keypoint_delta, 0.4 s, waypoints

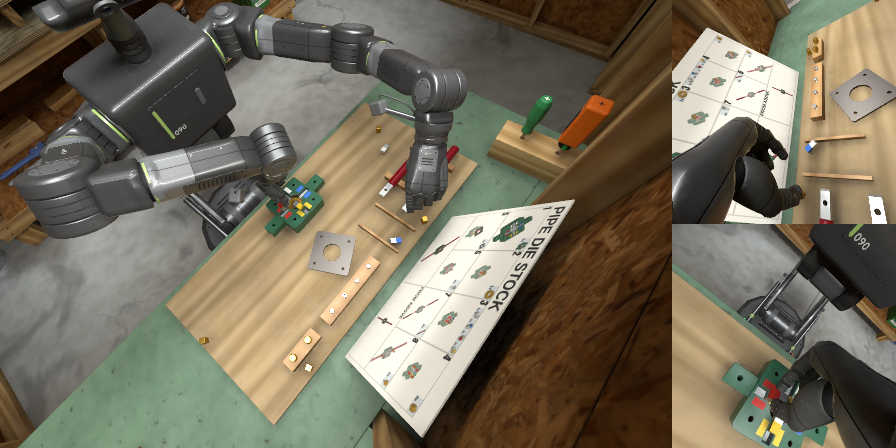R -202 660 361, 22 96 -18, -75 29 59, 1, tips 15 34 124, 16 56 126, 7 45 63, -10 42 56, -22 42 51. L 101 613 327, 0 100 0, 17 0 99, 22, tips 15 -21 125, 15 -72 126, 6 -44 75, -10 -40 67, -22 -39 60. Base. Camera 742, -9 91 40, 99 10 0

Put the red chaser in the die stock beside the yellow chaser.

R504506505496502499504499495t502511496i502488496m500500500r499499501l501499501 L500500500500500504499500495t500500500i499500500m500500500r500500500l500501501 B500500500
